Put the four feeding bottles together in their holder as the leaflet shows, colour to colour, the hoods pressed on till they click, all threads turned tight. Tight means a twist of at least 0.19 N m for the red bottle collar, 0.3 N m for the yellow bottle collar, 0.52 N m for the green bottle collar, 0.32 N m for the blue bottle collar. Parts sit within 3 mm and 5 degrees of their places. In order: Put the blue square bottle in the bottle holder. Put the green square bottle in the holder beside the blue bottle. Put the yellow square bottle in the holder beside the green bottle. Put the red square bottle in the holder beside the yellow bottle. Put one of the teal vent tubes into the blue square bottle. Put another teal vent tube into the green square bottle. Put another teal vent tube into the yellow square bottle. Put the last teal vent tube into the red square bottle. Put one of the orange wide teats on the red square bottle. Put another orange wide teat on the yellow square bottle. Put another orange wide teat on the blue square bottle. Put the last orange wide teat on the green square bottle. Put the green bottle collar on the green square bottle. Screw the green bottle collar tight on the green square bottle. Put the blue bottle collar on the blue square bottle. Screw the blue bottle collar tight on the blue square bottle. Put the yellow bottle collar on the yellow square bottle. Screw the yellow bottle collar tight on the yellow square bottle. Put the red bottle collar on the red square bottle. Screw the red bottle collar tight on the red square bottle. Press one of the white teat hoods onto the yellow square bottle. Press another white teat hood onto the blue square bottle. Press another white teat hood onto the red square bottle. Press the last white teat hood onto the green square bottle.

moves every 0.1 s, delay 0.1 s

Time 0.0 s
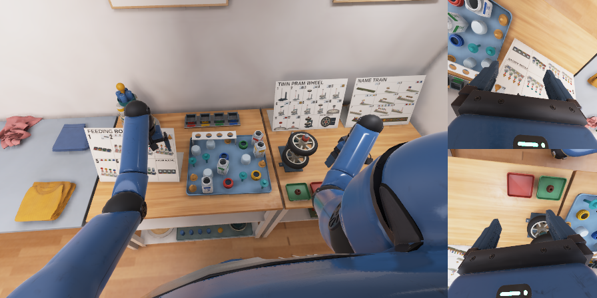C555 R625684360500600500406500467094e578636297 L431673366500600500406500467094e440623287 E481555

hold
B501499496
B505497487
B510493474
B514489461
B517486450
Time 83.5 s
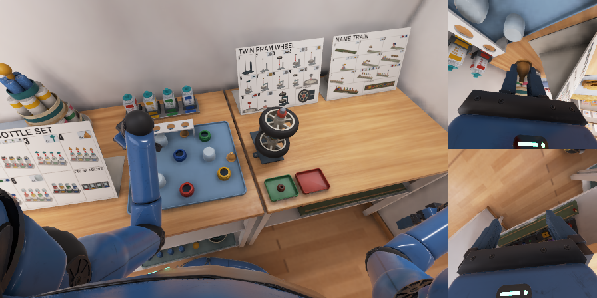C555 R671684291500600500401500512094e601636255 L412644359445576534447500415024e448646275 E507555

L489493551501506500500
L488494550501505500500
L488494550501504500500
L488495551
L487497550
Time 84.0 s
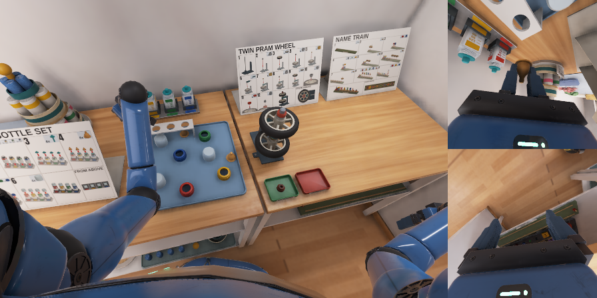C555 R671684291500600500401500512094e601636255 L405640387448576539440500420024e444636296 E507555

L486498550
L485499550
L484500548
L484502544
L486503534
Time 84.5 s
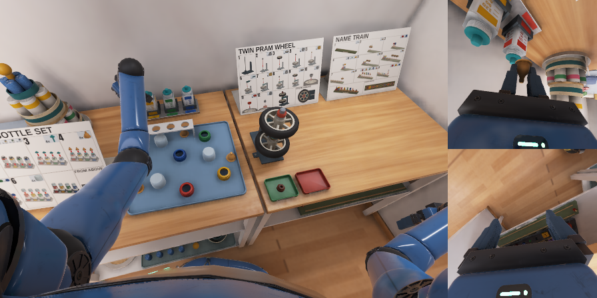C555 R671684291500600500401500512094e601636255 L396639417448576539439499420024e439617317 E507555

L489504523
L492505513
L495504506
L498503502
hold
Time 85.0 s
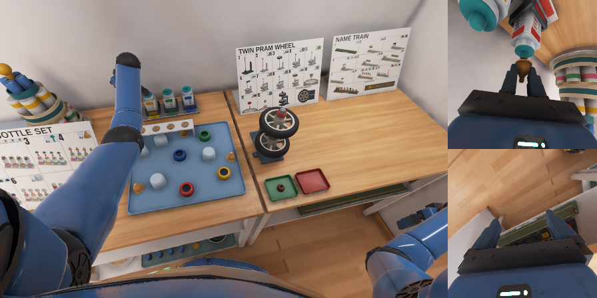C555 R671684291500600500401500512094e601636255 L391640427449576539439500421024e435604325 E507555

hold
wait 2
L502505500
L502510500
L501511500
L501509500
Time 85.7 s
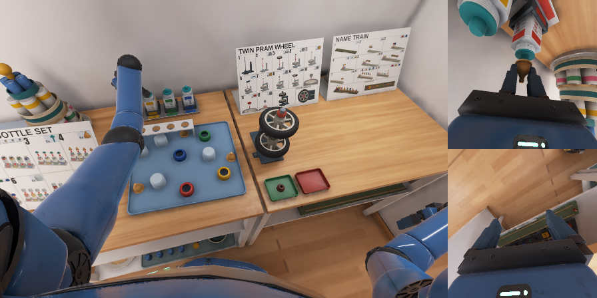C555 R671684291500600500401500512094e601636255 L392643427449576540439500421024e436604325 E507555

L500508500
L500510499
L500511500499500499500
L500511500499500499519
hold
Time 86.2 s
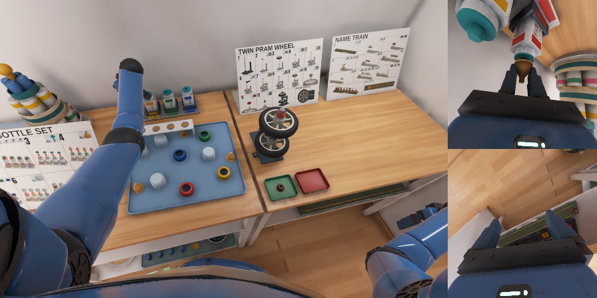C555 R671684291500600500401500512094e600636256 L391645428448575541439501421026e435605326 E507555

L499503500499500499500
hold
hold
hold
hold
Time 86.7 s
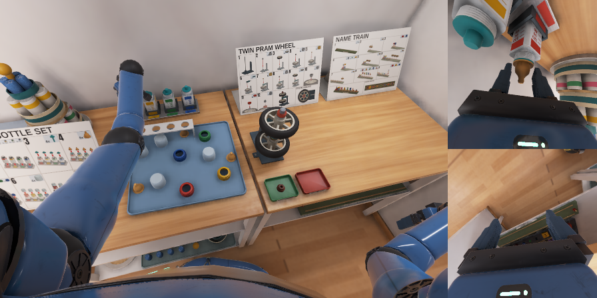C555 R671684291500600500401500512094e601636255 L392647427449577539439500421044e436605325 E507555

hold
L505498495
L510496488
L514496476
L515497466
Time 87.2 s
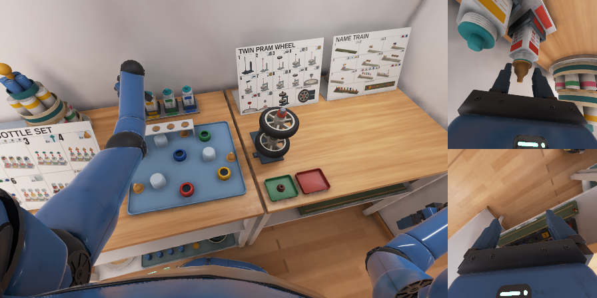C555 R671684291500600499401500512094e601636255 L394646424449577539439500421044e437609322 E507555

L515500457
L513502452
L511505451
L510507450
L509508450499498499500
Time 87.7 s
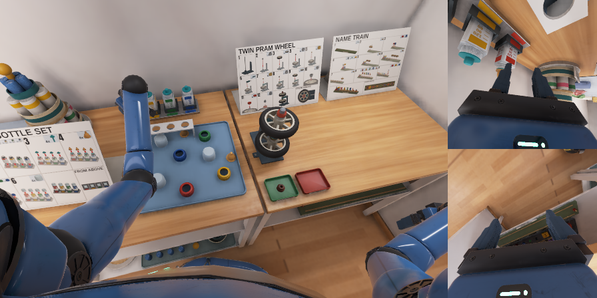C555 R671684291500600500401500512094e601636255 L401646401449576540439501421044e441630304 E507555

L509509449498495498500
L509510449497491497500
L510511449496489496500
L510511449497490496500
L510512450498493497500
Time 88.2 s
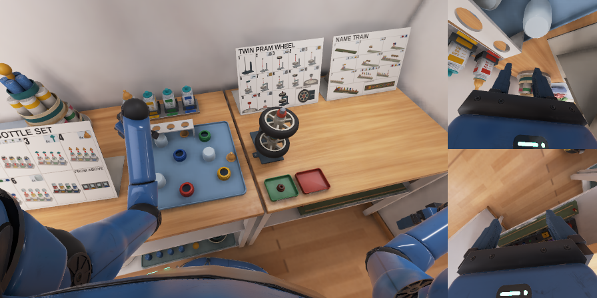C555 R671684291500600500401500512094e601636255 L407651373449580532448501415044e445642285 E507555

L511512451
L511513451499498500500
L512513451
L512514453
L512513457
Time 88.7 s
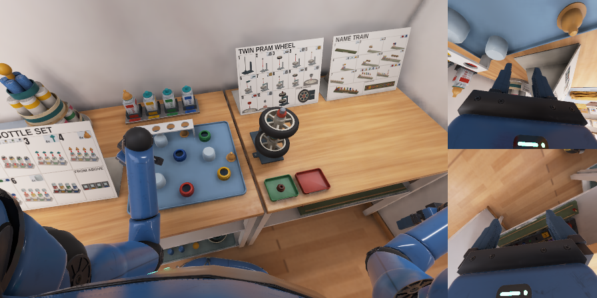C555 R671684291500600500401500512094e601636255 L412657349449582527453501411044e448650261 E507555

L511512462
L509509472
L506506483
L503503492
hold
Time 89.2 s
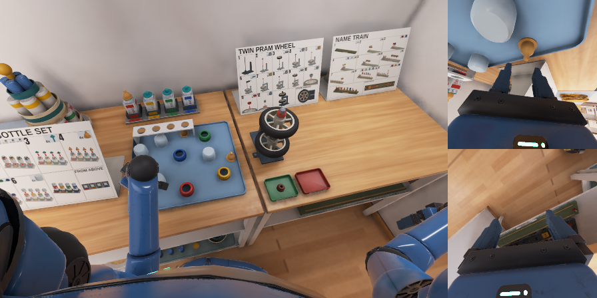C555 R671684291500600500401500512094e601636256 L418663328449582527454500411044e450651241 E507555

hold
hold
hold
L500512499
L500523499500501499500
